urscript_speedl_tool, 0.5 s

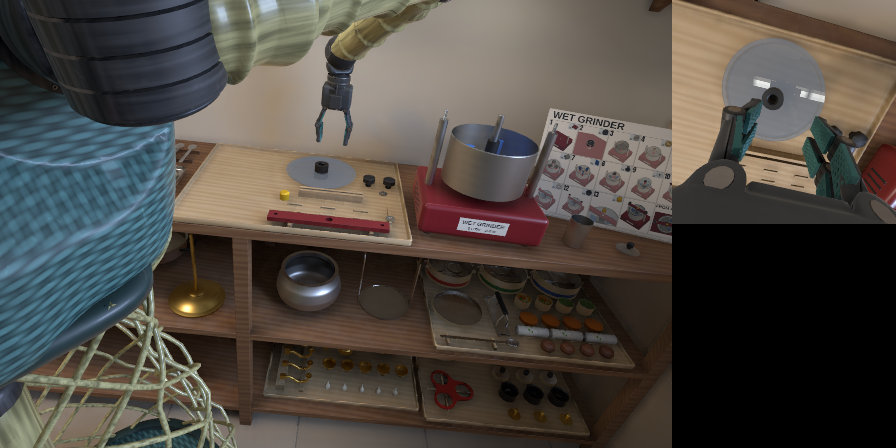R 36 447 1172, 0 100 -1, 100 0 -10, 65. Base. Camera 581, 5 54 84, 100 -10 0

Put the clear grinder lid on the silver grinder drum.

speedl(in_tool([0.016, -0.046, 0.099, 0.00, 0.00, 0.00]), a=5)
rq_move(108)
set_base([0.000, 0.000, 0.000])
